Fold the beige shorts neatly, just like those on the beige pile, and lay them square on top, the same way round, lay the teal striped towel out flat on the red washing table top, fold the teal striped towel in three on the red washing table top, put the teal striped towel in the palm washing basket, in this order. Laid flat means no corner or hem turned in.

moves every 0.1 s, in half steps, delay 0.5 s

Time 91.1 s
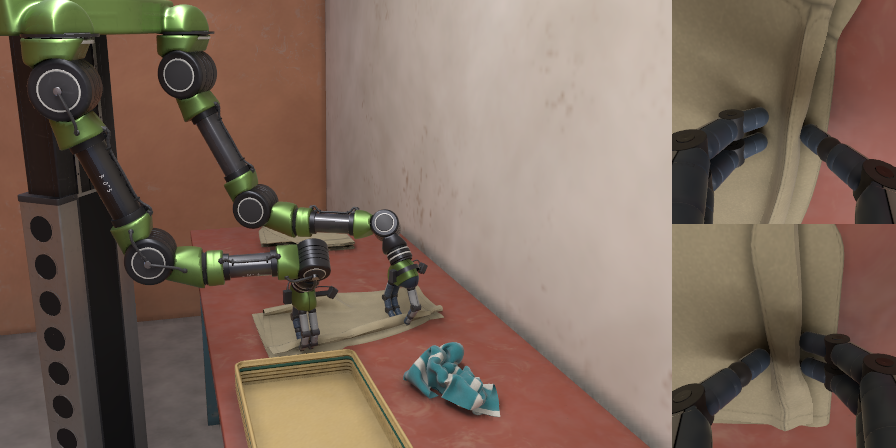C516 R482677625500600500541500409027t500478644i512522646m488522646e404615597 L543677659499600500561501421020t500519644i512481646m488482646e448611688

Rt500505499i500496499m500496499 Lt500504502i500498501m500498501
Rt500502500i500497500m500498500 Li500498501m500498501
R498498500t500499501i500499501m500500501 Lt500503501i500497501m500497501
Rt500503500i500496500m500496500 Lt500502501i500499501m500498501
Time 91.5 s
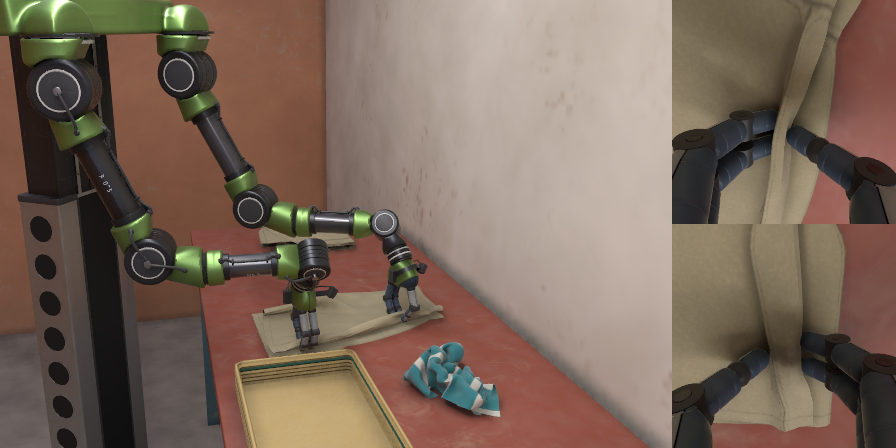C516 R482677625500600500541500409019t500483643i512518645m488518645e404615597 L543677659499600500561501421006t500511642i512488644m488488644e448611688

R496498502t500505499i500495499m500495499 Lt500498500i500502500m500502500
Rt500504499i500496499m500496499 Lt500493498i500505499m500505499
Rt500501500i500498500m500498500 Lt500492497i500506498m500506498
Rt500498502i500501501m500500501 Lt500495498i500504499m500504499
Rt500500501i500499500 Lt500495499i500504499m500504499
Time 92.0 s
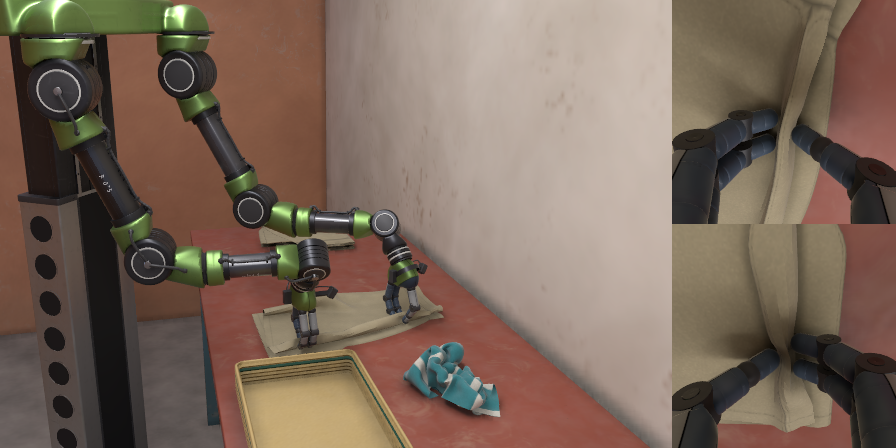C516 R482677625500600500540500409009t500488642i512514645m488514644e404615597 L543677659499600500561501421012t500515644i512486645m488486645e448611688

Rm500499500 Lt500498500
R498500500t500506498i500494498m500495498 Lt500493498i500507498m500506498
R498500502t500508496i500492497m500492497 Lt500491496i500508497m500508497
Rt500514493i500488495m500488495 Lt500487493i500512495m500512495
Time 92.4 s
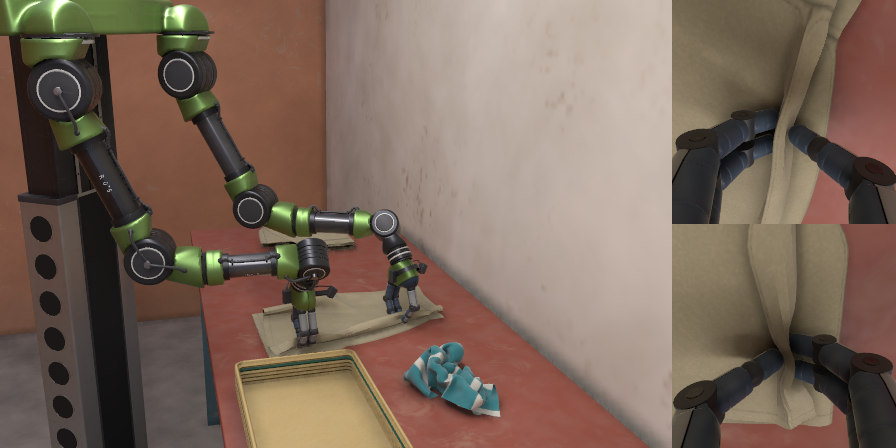C516 R482677625500600500540500409003t500491642i512511645m488511644e404615597 L543677659499600500561501421003t500510642i512490645m488490645e448611688

R496498502t500514493i500488495m500487495
Ri500488495 Lt500487493i500512495
Rt500513493 Lt500486493m500511495
Ri500488495m500488495
R496500500t500514493 Li500512495m500512495
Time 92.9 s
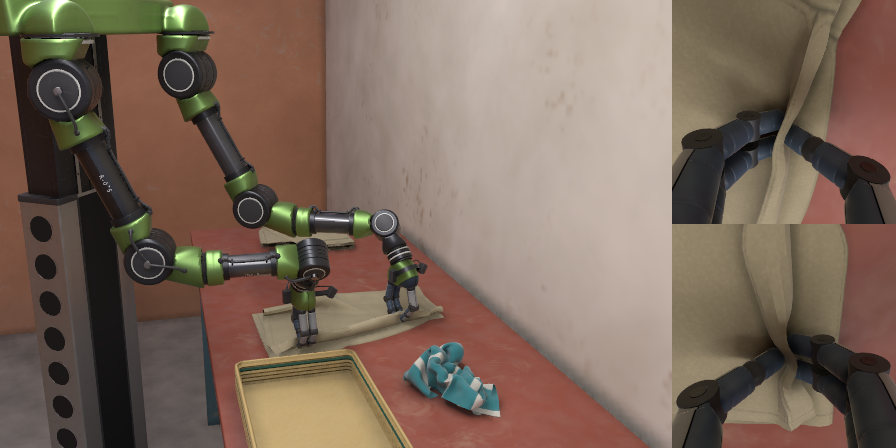C516 R482677626500600500541500409000t500493642i512509644m488509644e404615597 L543677659499600500561501421000t500507642i512493644m488493644e448611688

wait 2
Ri500487495 Lt500485492
Rm500487495
hold
Rm500487494 Li500513494
Ri500487494
